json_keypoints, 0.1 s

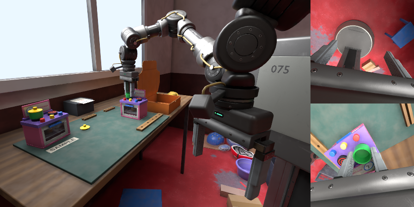R 278 -679 931, 0 0 -100, 28 -96 0, 39. L 314 -38 931, 0 0 -100, 0 -100 0, 110. Camera 537 125 1122, -44 -85 -28, -89 46 2
{"right": {"points": [278.2, -678.6, 1051.2, 270.1, -650.4, 931.2, 286.4, -706.7, 931.2]}, "left": {"points": [314.2, -38.0, 1050.9, 314.3, -103.0, 930.9, 314.2, 27.0, 930.9]}}

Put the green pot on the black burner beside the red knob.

{"right": {"points": [278.3, -679.5, 1050.9, 268.1, -643.9, 931.0, 288.6, -714.6, 930.8]}, "left": {"points": [314.5, -38.2, 1050.8, 314.5, -103.2, 930.7, 314.4, 26.8, 930.8]}}
